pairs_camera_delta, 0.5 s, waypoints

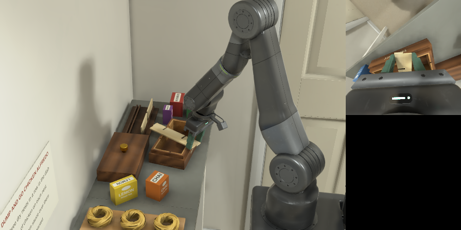R 74 95 1725, -19 75 63, -63 40 -66, 45. Base. Camera 1051, 0 -85 -52

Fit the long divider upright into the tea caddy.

position x=+0 y=+1 z=+0 grip=+13 | base forward=+0 left=+0 turn_left=+0.0
